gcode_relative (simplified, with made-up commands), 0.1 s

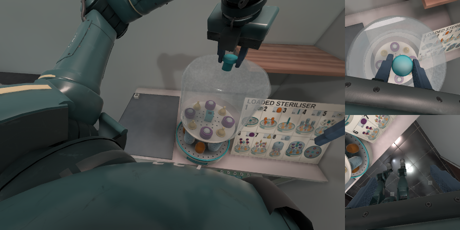R 404 -213 357, 0 0 -100, 0 -100 0, 110. L 451 112 457, 50 0 -87, -1 -100 0, 38. Base. Head 36 49. Camera 92 46 596, 53 39 -75, 59 -80 0

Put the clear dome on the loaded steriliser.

T2 G91 G1 X-0.6 Y-0.1 Z-18.2 A0.0 B0.0 C0.0 S29.4
